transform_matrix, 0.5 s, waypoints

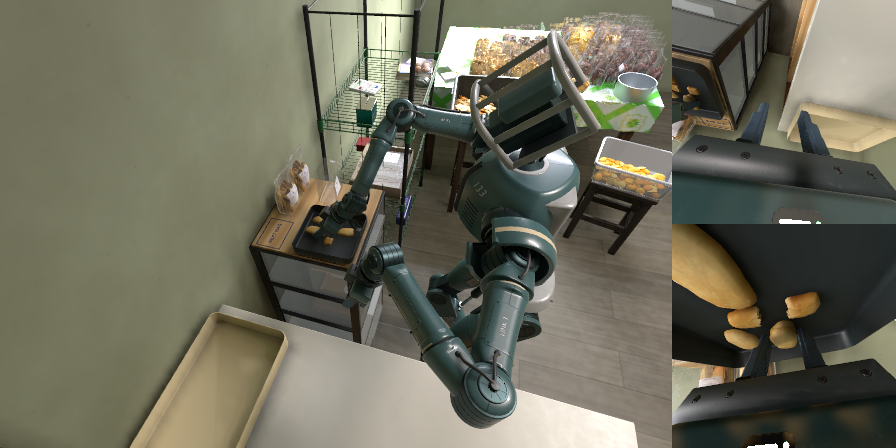R 585 -2 912, 64 -4 -77, 6 100 0, 37. L 393 304 1048, 41 -4 -91, 9 100 0, 42. Base. Camera 237 780 1874, 23 -63 -74, -96 -26 -8
right matrix: -0.768 0.061 0.637 0.585 0.048 0.998 -0.038 -0.002 -0.638 0.001 -0.770 0.912; gripper: 0.037
left matrix: -0.907 0.087 0.412 0.393 0.079 0.996 -0.037 0.304 -0.414 -0.001 -0.910 1.048; gripper: 0.042
base: 0.000 0.000 0.000

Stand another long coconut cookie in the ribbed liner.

right matrix: -0.768 0.061 0.637 0.582 0.048 0.998 -0.038 -0.002 -0.638 0.001 -0.770 0.917; gripper: 0.031
left matrix: -0.907 0.087 0.412 0.393 0.080 0.996 -0.036 0.304 -0.414 0.000 -0.910 1.048
